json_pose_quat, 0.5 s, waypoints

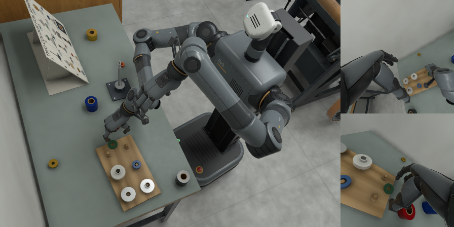R 609 -95 864, 0 8 -100, 99 -16 -1, 40, tips 17 8 120, 27 84 121, 6 44 75, -13 40 66. L 534 13 1235, 0 0 -100, -100 0 0, 96, tips 17 13 122, 29 -106 123, 6 -107 125, -18 -107 121. Base. Camera 870 414 2058, -38 -35 -86, -82 55 14
{"right": {"position": [0.609, -0.095, 0.864], "rotation": [0.030, -0.761, -0.648, -0.026], "gripper": 0.040, "thumb": [0.017, 0.008, 0.120], "index": [0.027, 0.084, 0.121], "middle": [0.006, 0.044, 0.075], "ring": [-0.013, 0.040, 0.066]}, "left": {"position": [0.534, 0.013, 1.235], "rotation": [0.000, -0.707, 0.707, 0.000], "gripper": 0.096, "thumb": [0.017, 0.013, 0.122], "index": [0.029, -0.106, 0.123], "middle": [0.006, -0.107, 0.125], "ring": [-0.018, -0.107, 0.121]}, "base": [0.000, 0.000, 0.000]}

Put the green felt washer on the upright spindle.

{"right": {"position": [0.615, -0.094, 0.863], "rotation": [0.006, -0.770, -0.638, -0.006], "gripper": 0.029, "thumb": [0.017, 0.016, 0.119], "index": [0.026, 0.077, 0.120], "middle": [0.006, 0.044, 0.071], "ring": [-0.013, 0.040, 0.064]}, "left": {"position": [0.534, 0.013, 1.236]}}
